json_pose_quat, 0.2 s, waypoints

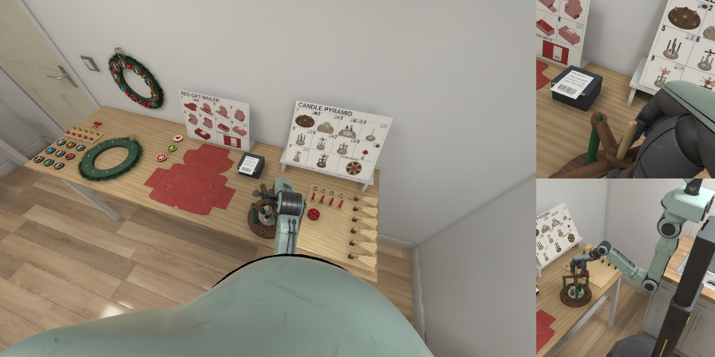R 537 149 195, 2 35 -94, 100 -4 0, 18, tips 19 31 149, 20 82 150, 8 54 76, -13 52 67. Base. Camera 100 22 936, 57 18 -80, 30 -95 0
{"arm": {"position": [0.537, 0.149, 0.195], "rotation": [0.122, -0.710, -0.682, -0.130], "gripper": 0.018, "thumb": [0.019, 0.031, 0.149], "index": [0.020, 0.082, 0.150], "middle": [0.008, 0.054, 0.076], "ring": [-0.013, 0.052, 0.067]}, "base": [0.000, 0.000, 0.000]}

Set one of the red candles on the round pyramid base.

{"arm": {"gripper": 0.026, "thumb": [0.019, 0.024, 0.149], "index": [0.019, 0.087, 0.150], "middle": [0.008, 0.052, 0.084], "ring": [-0.013, 0.049, 0.074]}}
